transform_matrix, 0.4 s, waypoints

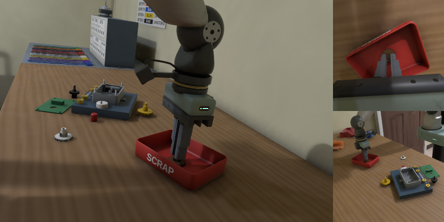R 678 1 30, 0 0 -100, 0 100 0, 8. Camera 449 -385 256, 42 85 -32, 91 -40 14
matrix: -1.000 0.003 0.001 0.678 0.003 1.000 0.003 0.001 -0.001 0.003 -1.000 0.030; gripper: 0.008

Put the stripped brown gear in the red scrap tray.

matrix: -1.000 -0.003 0.000 0.678 -0.003 1.000 0.002 0.001 0.000 0.002 -1.000 0.030; gripper: 0.025
